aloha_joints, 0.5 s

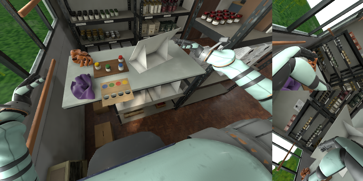R joints -11 74 15 112 -51 21 -139, 458 -369 342, 42 90 10, 89 -40 -21, 81, tips 13 -10 103, 18 89 104, 3 90 105. L joints 1 20 11 141 42 -61 130, 440 267 308, 71 -68 16, -69 -65 31, 81, tips 13 10 103, 18 -89 104, 3 -89 105. Torso joints 326. Base. Camera 83 -16 586, 55 -19 -82, -30 -95 2
[0.009, 0.356, 0.194, 2.462, 0.729, -1.064, 2.277, 1.00, 0.013, 0.010, 0.103, 0.018, -0.089, 0.104, 0.003, -0.089, 0.105, -0.187, 1.287, 0.256, 1.949, -0.899, 0.359, -2.421, 1.00, 0.013, -0.010, 0.103, 0.018, 0.089, 0.104, 0.003, 0.090, 0.105, 0.326, 0.000, 0.000, 0.000]

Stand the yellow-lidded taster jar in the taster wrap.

[0.008, 0.355, 0.194, 2.464, 0.729, -1.065, 2.277, 1.00, 0.013, 0.010, 0.103, 0.018, -0.089, 0.104, 0.003, -0.089, 0.105, -0.190, 1.286, 0.260, 1.950, -0.899, 0.359, -2.422, 1.00, 0.013, -0.010, 0.103, 0.018, 0.089, 0.104, 0.003, 0.090, 0.105, 0.326, 0.055, -0.092, -0.072]
